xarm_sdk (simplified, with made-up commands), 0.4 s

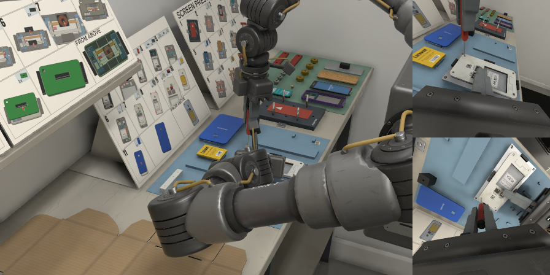R 500 -256 104, 0 0 -100, -77 64 0, 14. L 440 -209 34, 19 -88 -42, -98 -21 0, 0. Base. Camera 17 1048 823, 36 -79 -49, -90 -43 4
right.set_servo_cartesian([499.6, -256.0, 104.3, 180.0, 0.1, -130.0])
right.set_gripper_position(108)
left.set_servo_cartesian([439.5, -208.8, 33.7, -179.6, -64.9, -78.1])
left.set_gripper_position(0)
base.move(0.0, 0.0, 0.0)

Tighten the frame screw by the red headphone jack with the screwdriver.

right.set_servo_cartesian([500.3, -256.3, 105.4, 180.0, 0.1, -80.0])
right.set_gripper_position(2)
left.set_servo_cartesian([439.9, -207.9, 27.7, -179.6, -63.9, -78.0])
